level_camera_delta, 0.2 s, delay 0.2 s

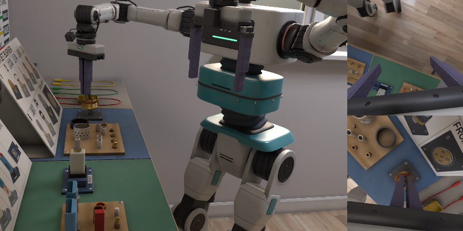R -281 371 1316, 0 100 0, -84 0 54, 6. L 111 199 881, 0 100 0, 68 0 -73, 128. Base. Camera 1323, 2 32 95, 100 -8 0

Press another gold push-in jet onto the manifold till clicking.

R500502500500500500494 L500500500 B500500500
